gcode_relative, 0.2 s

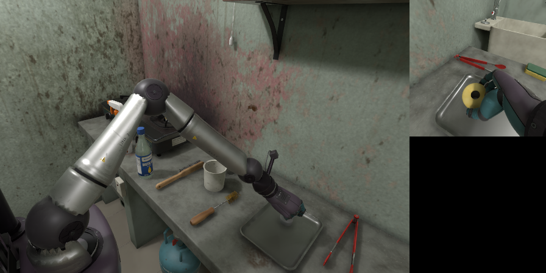R 678 -196 68, 49 12 -87, 24 -97 0, 38, tips 17 9 125, 14 80 125, 6 45 63, -10 43 56, -22 42 51. Base. Camera 94 -452 636, 55 69 -47, 79 -61 3

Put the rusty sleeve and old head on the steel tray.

G91 G1 X0.0 Y0.0 Z0.0 A0.0 B0.0 C0.0 S22.9
M100 (thumb) -0.2 -6.8 0.6
M100 (index) -1.3 7.0 0.9
